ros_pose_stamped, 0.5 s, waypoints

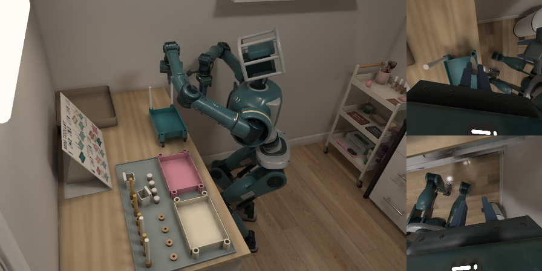R 303 -197 129, 1 0 -100, 48 -88 0, 34. L 462 -108 237, 1 -23 -97, -100 -8 1, 13. Base. Camera 200 1363 1049, 4 -79 -61, -99 -10 7
right_pose: {position: {x: 0.3026, y: -0.1968, z: 0.1293}, orientation: {x: 0.968, y: 0.250, z: 0.005, w: 0.000}}
right_gripper: {position: 0.0341}
left_pose: {position: {x: 0.4625, y: -0.1078, z: 0.2372}, orientation: {x: 0.730, y: -0.674, z: 0.083, w: 0.081}}
left_gripper: {position: 0.0128}
base: {forward: 0.0000, left: 0.0000, turn_left: 0.000}

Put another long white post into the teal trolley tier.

right_pose: {position: {x: 0.3024, y: -0.1967, z: 0.1293}, orientation: {x: 0.968, y: 0.250, z: 0.005, w: 0.000}}
left_pose: {position: {x: 0.4627, y: -0.1089, z: 0.2291}, orientation: {x: 0.728, y: -0.675, z: 0.084, w: 0.082}}
left_gripper: {position: 0.0000}
